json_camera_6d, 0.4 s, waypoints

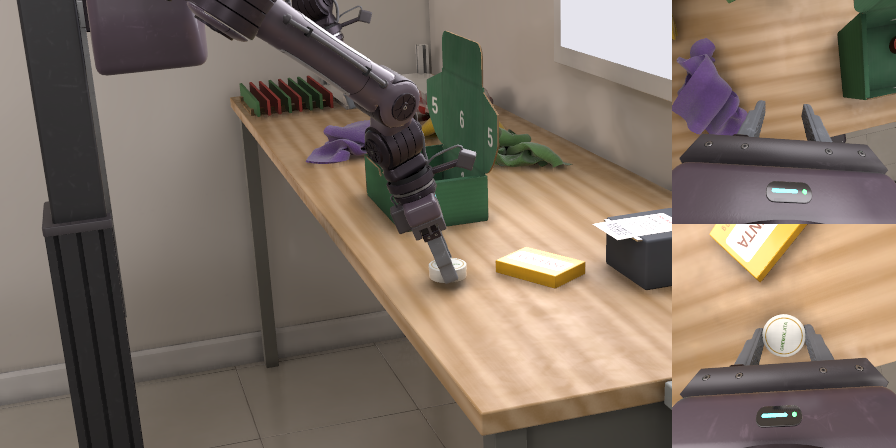R 164 62 1553, 39 87 29, -1 32 -95, 54. L 35 -253 2127, 39 89 23, -6 27 -96, 50. Base. Camera 585, -7 -95 -31
{"right": {"position": [0.164, 0.062, 1.553], "rotation": [0.919, -0.373, -0.129, -0.005, 0.316, -0.949], "gripper": 0.054}, "left": {"position": [0.035, -0.253, 2.127], "rotation": [0.919, -0.362, -0.160, -0.060, 0.273, -0.960], "gripper": 0.050}, "base": [0.000, 0.000, 0.000]}

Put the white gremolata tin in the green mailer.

{"right": {"position": [0.156, -0.033, 1.542], "rotation": [0.921, -0.381, -0.078, 0.046, 0.307, -0.951], "gripper": 0.046}, "left": {"position": [0.034, -0.253, 2.127], "rotation": [0.918, -0.362, -0.160, -0.060, 0.272, -0.960], "gripper": 0.050}, "base": [0.000, 0.000, 0.000]}
